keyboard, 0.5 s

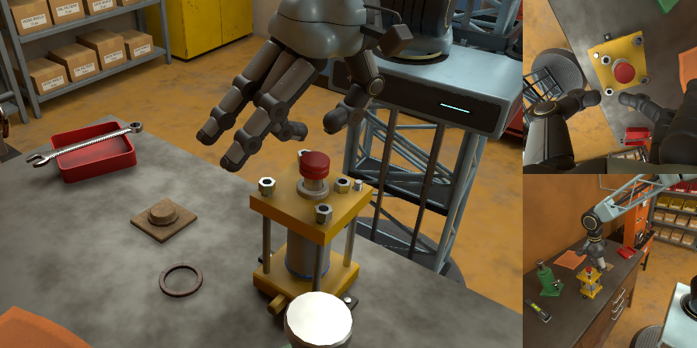R 63 289 487, -5 100 -4, -86 -7 -50, 26, tips 0 -26 158, 30 124 157, 0 24 160, -30 123 158. Base. Camera 1398, 0 58 81, 100 0 0

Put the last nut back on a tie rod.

> d20 s26 k1 q41
